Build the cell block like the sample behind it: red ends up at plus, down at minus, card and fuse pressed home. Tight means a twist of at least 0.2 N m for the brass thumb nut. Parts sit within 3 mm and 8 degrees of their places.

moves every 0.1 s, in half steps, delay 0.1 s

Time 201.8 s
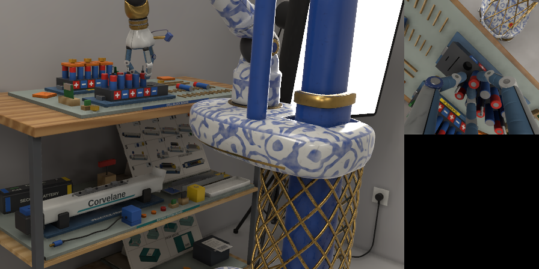C514 R453558663510598519449522417025t500480646i518510646m482510646e488471586

R501470502e509496495
R503440503501502502500t500498500i501501500m498501500e517488494
R513424515499516504500e518482505
R523426532500534506500i501500500e509482516
R536460551499550511500e490494526
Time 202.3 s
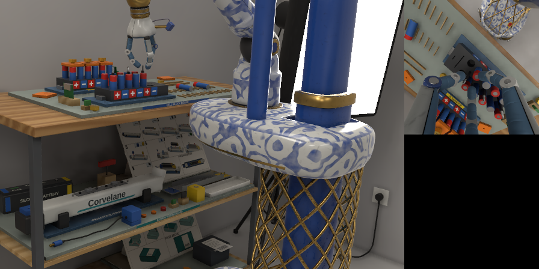C514 R454548664510598519445521419029t500477647i519512647m480512647e491468586

R543500562498562513500e471506535
R547526567498566513500e462512544
R548534569498568513500e459516549
R547536567498568513500e457518556
R547534567497566511500e459520562
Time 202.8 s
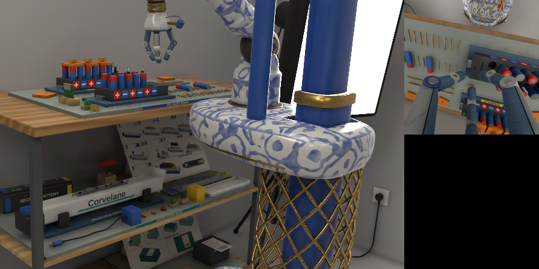C514 R465547680507599512409511460030t500477647i520511647m480512647e484469596

R547534567497566509500e461520567
R547534567497568509500e465522573
R547534567496568508500e469524578
R546534565496566508500e472530581
R547534567496566508500e475532586
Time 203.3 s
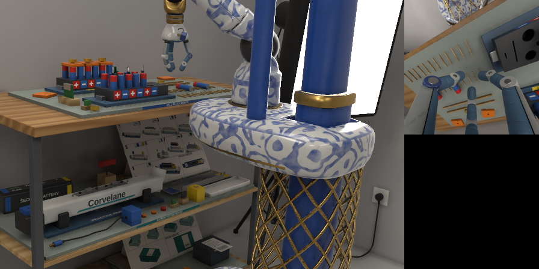C514 R477557698503600505402502521030t500477647i520511647m480512647e474475616

R544534564496564506500e481534584
R538528551497552503500
R527518537499538503500
R514508518499520503500
R504502505500506500500
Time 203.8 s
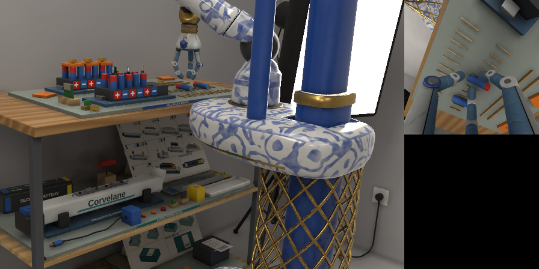C514 R487564712500600500424500565030t500477647i520511647m480512647e470483636

hold
hold
hold
hold
hold
R511520509
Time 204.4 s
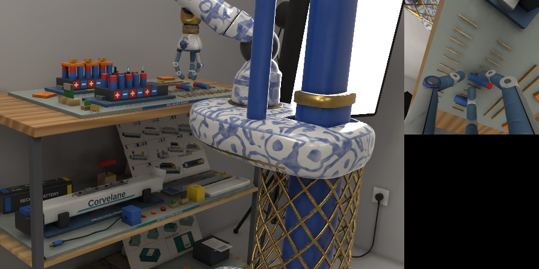C514 R488565713500600500428500569030t500477647i520511647m480512647e470483637

R520540517
R518546515e494522527
R509540508e493522517
R503528501e494514508
R500516500t500503500i497498500m503498500e497506503
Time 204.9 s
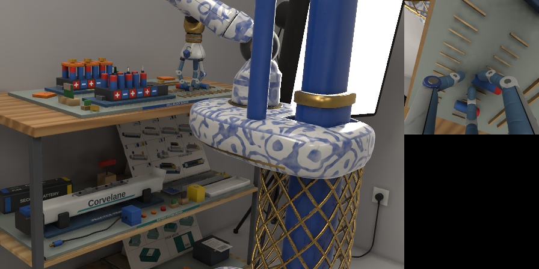C514 R491574716500600500428500569030t500477647i520511647m480512647e469487642

R500508500500498500500t500505500i495497500m505497500e499502503
R499504503t500505500i495497500e499502503
Rt500505500i496498500m505497500e500502500
Rt500501499i496498498m504498498
R498500501t500501499i495498497m505498497
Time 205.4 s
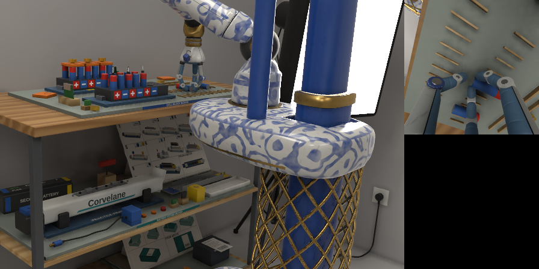C514 R491576716500600500427500568021t500483647i517508648m483509647e468488643

hold
Ri495499498
hold
hold
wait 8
R500498500501500502500m505499498
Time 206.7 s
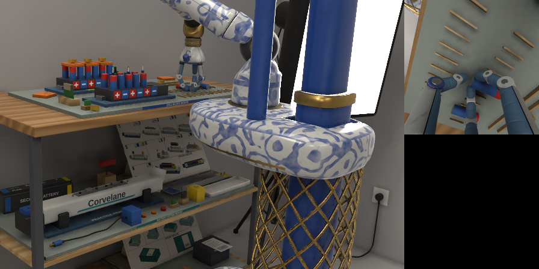C514 R491576716500600500427500568019t500483646i517507646m484508646e468488642

R501488502503500503500i494499498
R499480503506500504500
R497474503506500506500
R493474504507500508500
R492476507509500510500
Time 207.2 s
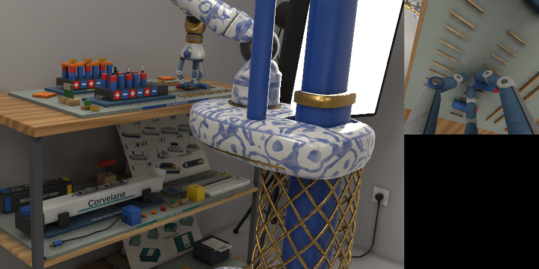C514 R490572717496600504427495568019t500483646i516507646m483508646e470485641

R490476509510500511500e509480489
R489478512513500513500e509482489
R487480513514500517500e511480488
R485484513514500517500e511480490
R484486516515500514500
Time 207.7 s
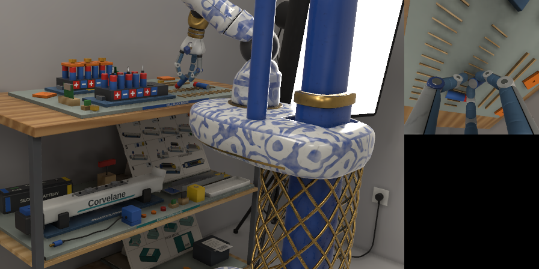C514 R487567720486598513428480567019t500483646i516507646m483508646e473480638

R482486516515500514500
R484484516513500515500
R487478513513500513500
R490476509510500511500
R495484504507500508500
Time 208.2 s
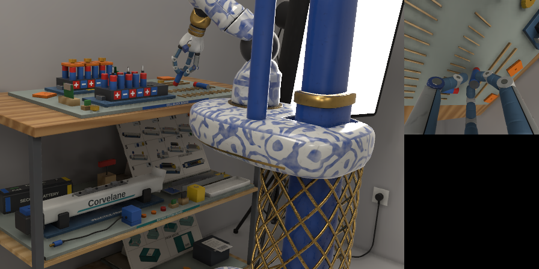C514 R482561724472593526432462563019t500483646i516507646m483508646e476475636

hold
R500498500
hold
hold
hold
hold
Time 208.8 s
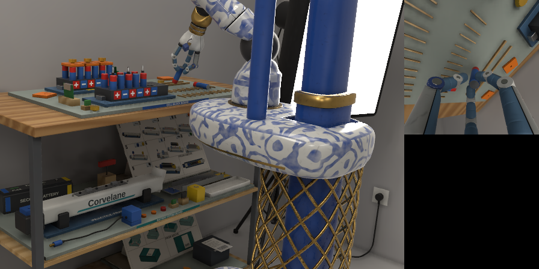C514 R482560725470591528433459562019t500483646i516507646m483508646e477473635

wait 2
R489492485501484491500
R477484468505464484500e494496462
R468478454508450479500e496494449
R467478450507444477500e501492445
R464476449505442475500e506490448
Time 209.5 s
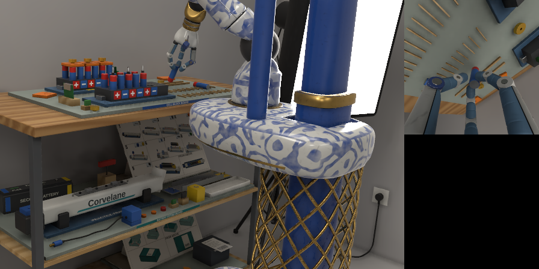C514 R477557717474594524415466540019t500483646i516507646m483508646e477472629

R462476447503440476500e507490449
R462474447503440478500e509490455
R464474447502440480500e511490456
R464476447500438481500e515490462
R464476447500438481500e517488467
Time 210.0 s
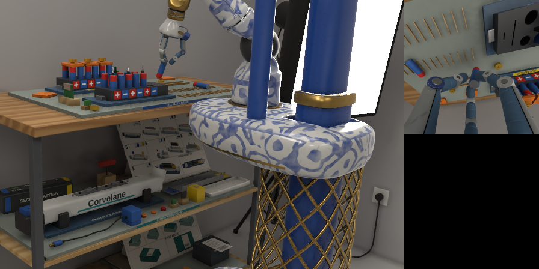C514 R467550703483597516402485486019t500483646i516507646m483508646e479469615

R462476449498438482500e516488472
R462476447497438484500e516488478
R464476447495438485500e519488481
R464476449495438485500e518486486
R462476449494438487500e518486490
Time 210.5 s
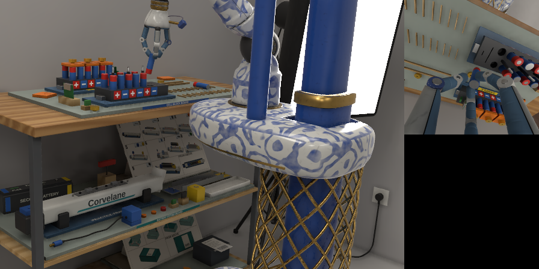C514 R458544688493599507425499434019t500483646i516507646m483508646e483466607

R462476449492440488500e517486494
R472480459493450492500e512490498
R479486469494464494500
R489492485497480497500
R496496495
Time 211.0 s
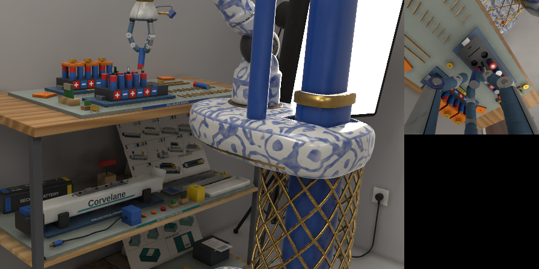C514 R450539677500600501459501409019t500483646i516507646m483508646e487464605

hold
hold
R501500502
hold
hold
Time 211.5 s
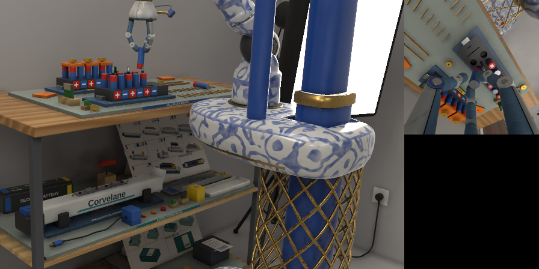C514 R450539677500600500462500407019t500483646i516507646m483508646e487463606

hold
hold
hold
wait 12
R500500500502500499500
R501504497511500496500
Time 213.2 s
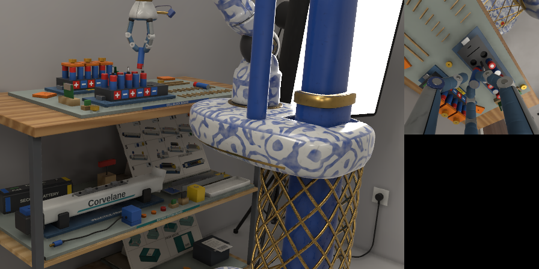C514 R450539677500600500462500408019t500483646i516507646m483508646e487463606

R501510496522500491500
R500520494524500490500
R501530496521500493500
R502540499513500496500e484526471
R500542500e481522487
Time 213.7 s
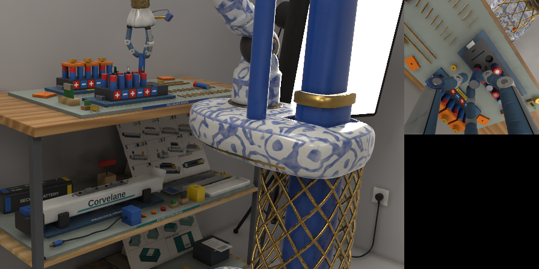C514 R450543676506599516462517409019t500483646i516507646m483508646e486467597

R498536501e487514498
R502526499
R502524499
R500526500
R500528500
